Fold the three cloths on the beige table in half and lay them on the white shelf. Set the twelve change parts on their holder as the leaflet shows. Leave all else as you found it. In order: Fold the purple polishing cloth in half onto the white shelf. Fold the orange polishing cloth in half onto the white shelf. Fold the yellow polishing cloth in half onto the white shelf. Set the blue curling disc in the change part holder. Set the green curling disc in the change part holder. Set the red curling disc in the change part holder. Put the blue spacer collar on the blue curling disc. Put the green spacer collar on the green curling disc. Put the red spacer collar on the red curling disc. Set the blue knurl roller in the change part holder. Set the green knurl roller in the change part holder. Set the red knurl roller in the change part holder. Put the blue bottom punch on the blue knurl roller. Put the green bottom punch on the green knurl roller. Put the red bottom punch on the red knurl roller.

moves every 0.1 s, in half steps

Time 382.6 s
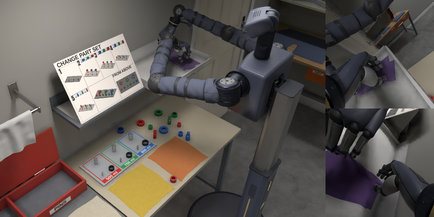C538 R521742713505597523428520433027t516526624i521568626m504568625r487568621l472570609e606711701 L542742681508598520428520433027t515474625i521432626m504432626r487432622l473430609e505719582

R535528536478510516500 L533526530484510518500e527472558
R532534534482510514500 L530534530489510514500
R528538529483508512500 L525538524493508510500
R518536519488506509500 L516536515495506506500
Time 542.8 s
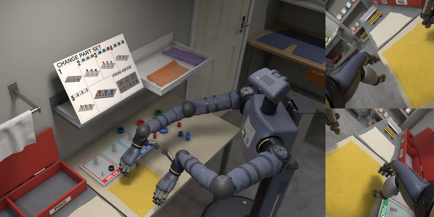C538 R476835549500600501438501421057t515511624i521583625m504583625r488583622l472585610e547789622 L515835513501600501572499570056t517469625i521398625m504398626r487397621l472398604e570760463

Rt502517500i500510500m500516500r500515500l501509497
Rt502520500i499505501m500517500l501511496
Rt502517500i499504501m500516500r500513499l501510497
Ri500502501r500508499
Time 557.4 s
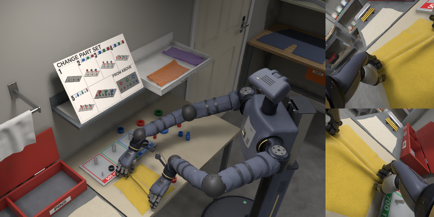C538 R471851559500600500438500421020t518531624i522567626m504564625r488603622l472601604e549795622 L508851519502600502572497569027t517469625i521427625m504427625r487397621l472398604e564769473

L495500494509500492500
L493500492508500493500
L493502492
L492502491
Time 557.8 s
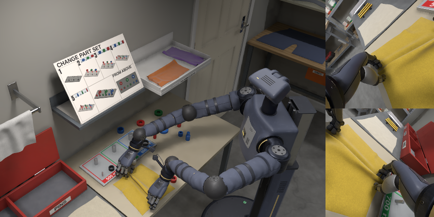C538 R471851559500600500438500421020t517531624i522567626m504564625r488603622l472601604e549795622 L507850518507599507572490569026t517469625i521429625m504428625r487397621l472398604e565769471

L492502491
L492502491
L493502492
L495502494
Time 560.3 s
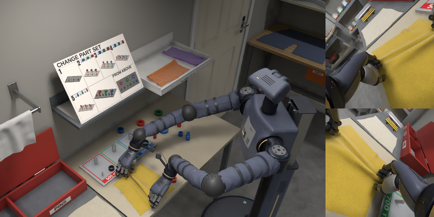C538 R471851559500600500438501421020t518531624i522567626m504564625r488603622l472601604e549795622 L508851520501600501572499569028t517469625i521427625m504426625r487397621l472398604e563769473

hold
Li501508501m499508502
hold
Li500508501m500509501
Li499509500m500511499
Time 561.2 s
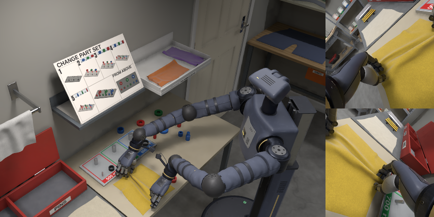C538 R471851559500600500438501421020t517531624i522567626m504564625r488603622l472601604e549795622 L508851520501600501572499569013t517469625i521443626m504440626r487397621l472398604e563769473

hold
L502500501500500500500t498503500i500492500m501494499r500523502l499518506
L502494501t498511500i500483500m501484499r500524502l500523505
L500488500t498519500i500480500m501479498r500513500l501512503
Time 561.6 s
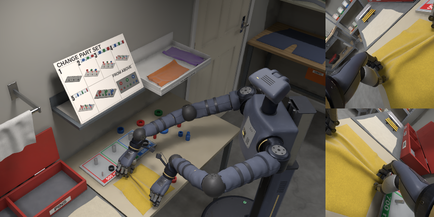C538 R471851559500600500438500421020t518531624i522567626m504564625r488603622l472601604e549795622 L508850520501600501572499569030t515476625i521431626m504430625r487418623l472418609e563769473

L499486502t499516500i500482500m500483500r500501498
L500490503l501497500
L502492504l500499500
L502494504
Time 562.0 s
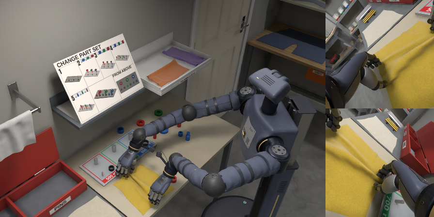C538 R471851559500600500438501421020t518531624i522567626m504564625r488603622l472601604e549795622 L509848520501600501572499569056t515488625i521418626m504417625r487417621l472415609e564768473

L504498505
L504502505
L504502505
L504502505
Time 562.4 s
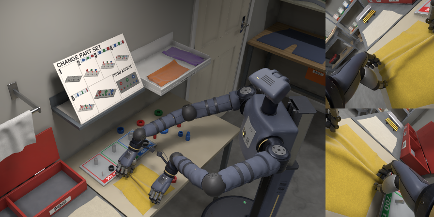C538 R471851559500600500438501421020t518531624i522567626m504564625r488603622l472601604e549795622 L510848521501600501572499569056t515489625i521417626m504417625r487417621l472415609e563768473

L505502506
L504504505
L502504504
hold
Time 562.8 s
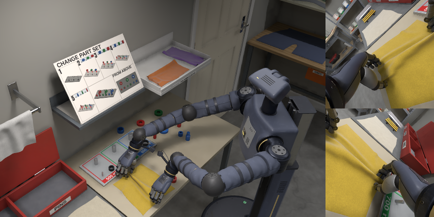C538 R471851559500600500438501421020t518531624i522567626m504564625r488603622l472601604e549795622 L510849522501600501572499570056t515489625i521417626m504417625r487417621l472415609e563768474

L502502501
hold
hold
L493494502t500495500i500504500m500504500r500504500l500506500
L485488506501500498500i500505500m500505500r500505500
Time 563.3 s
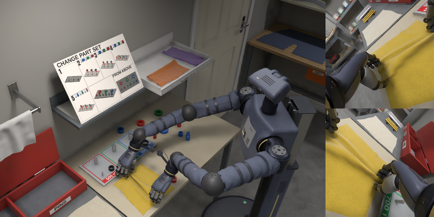C538 R471851559500600500438501421020t517531624i522567626m504564625r488603622l472601604e549795622 L510848523501600501572499569052t515486625i521420626m504419625r487419621l472419609e563768474

L477490510t500495500i500505500m500505500r500505500l500506500
L472494511t500500499i500501500m499500500r500505500e490494517
L472500511t501490498i500505499m500502499e489496522
L474502511t500498500i500502500m500503500
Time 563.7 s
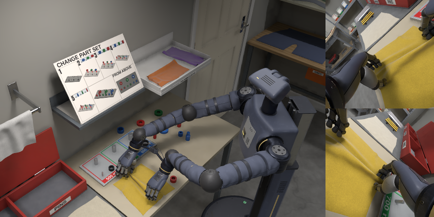C538 R471851559500600500438500421020t518531624i522567626m504564625r488603622l472601604e549795622 L504847525502600501572498569041t515480624i521425625m504423625r487424622l472422609e561767478

L483510510t500491499i500506499
L491514506t500503500i500500501
L496514502t500503500i500499500
L498514499
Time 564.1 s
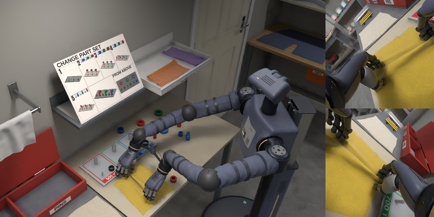C538 R471851559500600500438501421020t518531624i522567626m504564625r488603622l472601604e549795622 L502850526501600501572498569040t515481624i521425625m504425625r487425622l472422609e560769480

L500512500
L500506500
L500502500
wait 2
Lt500492500i500508500m500508500r500508500l500509500
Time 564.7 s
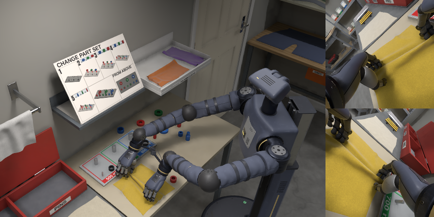C538 R471851559500600500438501421020t518531624i522567626m504564625r488603622l472601604e549795622 L502851526501600501572498569041t515481624i521425625m504425625r487425622l472423609e560770481

L502502501t500489500i500511500m500512500r500512500l500513500
L504502505t500489500i500511500l500506500
L505502506t501487497i500506498m500504498r500504500l501503500
L505502506t503473490i500514495m500508497r500504500l501504500
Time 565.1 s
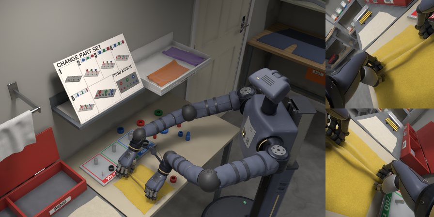C538 R471851559500600500438501421020t518531624i522567626m504564625r488603622l472601604e549795622 L503851527501600501572498569014t516465622i521438624m504435624r487436622l472433609e560770481

L504502505t504465484i499519493m500510496r500504500l500506500
L502500504t503475487
L504500505t502482491m501505499r500503500l500503500
L504500505t502488494i500513496r500504500l500503500
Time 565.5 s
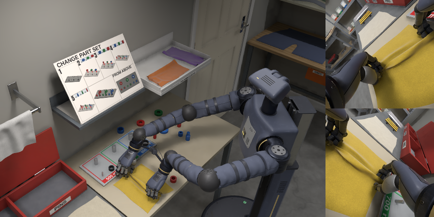C538 R471851559500600500438501421020t518531624i522567626m504564625r488603622l472601604e549795622 L503851528501600501572498569000t516454619i520441624m504443623r487441622l472439609e560770481

L504500505t501494498i500510498m500502501r500504500l500504500
Lt500499500i500507499m500501501
Lt500501501i500505499r500503500l500503500
Lt500503502i500504499
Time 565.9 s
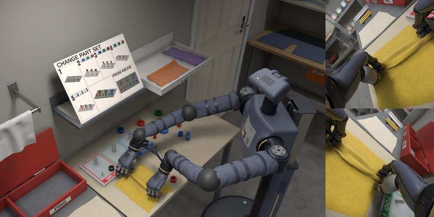C538 R471851559500600500438501421020t517531624i522567626m504564625r488603622l472601604e549795622 L504851528501600501572498570000t516456621i521442625m505443624r487445622l472443609e560770481

L500502503t500504502i500502499m500500501
Lt499505502i500501500m500499501l500501500
Lr500501500
Lt500503501
Lt500503501
L500500500i500499500l500501500
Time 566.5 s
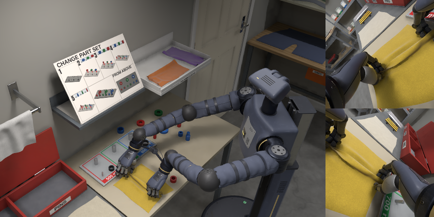C538 R471851559500600500438501421020t518531624i522567626m504564625r488603622l472601604e549795622 L504851529501600501572498569005t515463623i521443625m505443625r487447622l472444609e560771482

hold
Li500499501
hold
Rt497501500i499494500m500495500r500495500l500496502 Lt500494498i500504499m500501499
R502500501 Lt502481493i499510496m500505498r500501500
R502500501t498501500i500493500m500495500r500496500l500496502 Lt504469484i499517492m500509496
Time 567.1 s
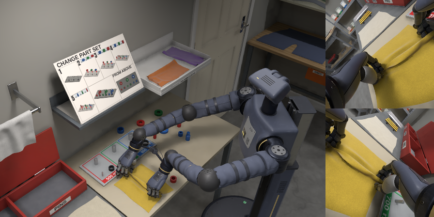C538 R471851559500600501438501421015t515532624i521563626m504560625r488599622l472597606e549795622 L504851528501600501572498569000t515458622i521444624m505445624r487447622l472445609e560771482

R500498500t500501500i500493499m500495500r500495500l500496502 Lt505469482i499518491m500509496
Rt500501500i500492499m500495500l500496502 Lt505469482i499519491l501501500
R500498500t500502500i500493499m500495500r500495500l500496502 Lr500501500
Rt500503500i500495500m500495500r500495500l500495502 Li498520491m500507497l500502500
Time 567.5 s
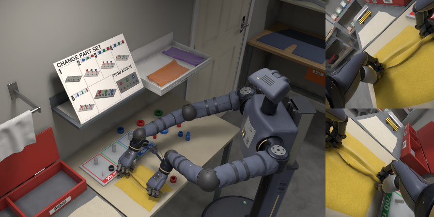C538 R471851559501600501438501421006t515534624i521555625m504554625r488593622l472591608e549795622 L504851529501600501572498569000t516456621i523444625m504447623r487448622l473446609e560771482

Ri500495500m500495500r500495500l500495501 Lr500501500
R502498501t500503500i500495500m500495500r500495500l500495500 Lt505470483m501508497
Rt500503500i500495499m500495500r500495500l500496500 Lt505470483i498521491r500501500
Rt500504500i500495499m500496500r500495500l500496500
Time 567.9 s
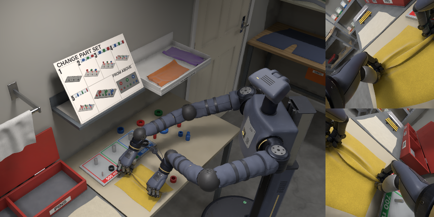C538 R471850559500600501438501421000t515535625i521551625m504549626r488587622l472585609e549795623 L504851529501600501572498569000t515455622i521444625m504447624r487449622l472447609e560770482

Rt500505500r500495500l500495500 Lt505470482i498522490m501509496r500501500l500501500
Rt500507499i500496499r500495500l500495500 Lt505469482r500501500
Rt500504499i500498500r500494500l500494500 Li498522490m500509496r500501500
Rt501519493i499490496m501494496r500487500l500488500 Lt505469482
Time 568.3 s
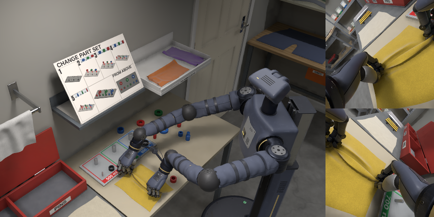C538 R471850559500600501438501421000t516535626i522549625m504548626r488579622l472577609e549795623 L504851529501600501572498569000t515456622i521444625m504447624r487450622l472448609e560770482

Rt503533485i497483492m501490494r500480500l500481500 Lr500501500
Rt505543476i496477488m501487492r500476500l500477500 Li498523490m501509496l501501500
Ri496478488r500477500l501481500
Rm502490494 Lt506468481i498523489
